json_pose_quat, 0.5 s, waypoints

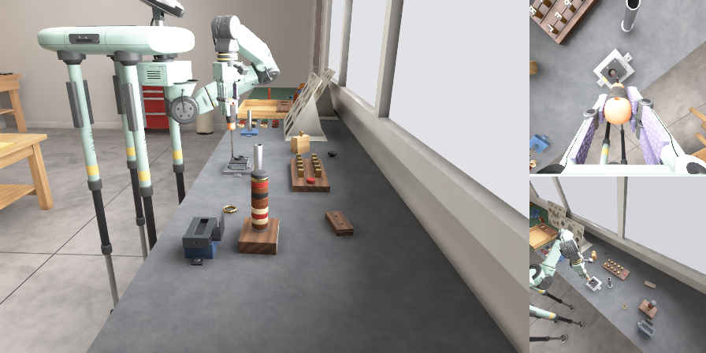R 486 -186 210, 1 1 -100, -52 -86 -1, 31. Base. Camera 877 -1285 417, -22 91 -36, 97 24 0
{"arm": {"position": [0.486, -0.186, 0.210], "rotation": [0.005, -0.963, 0.269, -0.003], "gripper": 0.031}, "base": [0.000, 0.000, 0.000]}

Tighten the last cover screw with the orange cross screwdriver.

{"arm": {"position": [0.486, -0.186, 0.216], "rotation": [0.000, -0.981, 0.193, -0.002], "gripper": 0.022}}
